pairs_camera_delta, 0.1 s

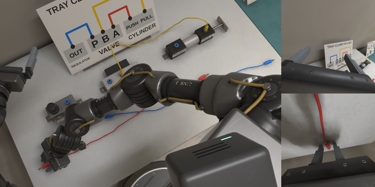R -341 258 1080, -52 56 65, 51 81 -28, 31. L -349 -117 808, 6 -82 58, 100 7 -2, 110. Camera 1119, 0 -33 -94

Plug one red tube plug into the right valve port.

R: position x=+0 y=+0 z=+0 grip=-31 | L: position x=+0 y=+0 z=+0
